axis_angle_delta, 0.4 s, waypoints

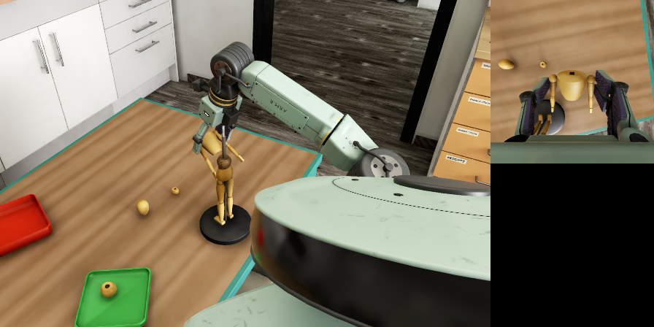R 830 -4 146, 30 15 -94, 49 -87 2, 77. Base. Camera 2 191 741, 74 -26 -62, -32 -95 1

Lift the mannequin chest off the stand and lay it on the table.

position: -0.8 -5.9 -7.2; rotation: -0.46 0.89 -0.01 22.0; gripper: 6.7
base: 0.0 0.0 0.0
